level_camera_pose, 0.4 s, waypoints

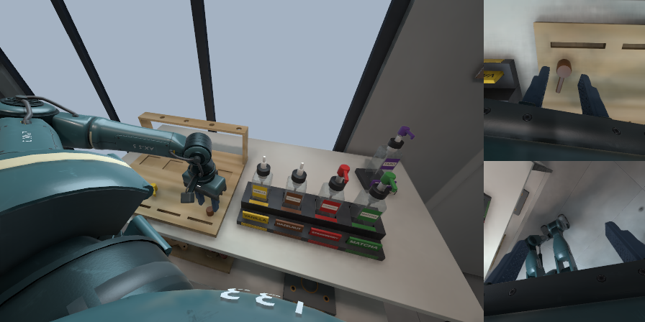R 468 185 -69, 0 100 0, 51 0 -86, 110. L -101 468 348, 0 100 0, -88 0 47, 42. Base. Head 39 40. Camera 1336, 0 65 76, 100 0 0
R617546233500600500551500414110 L475617337500600500412500547042 B500500500 E500500

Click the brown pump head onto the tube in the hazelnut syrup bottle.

L475626337500600500412500548042
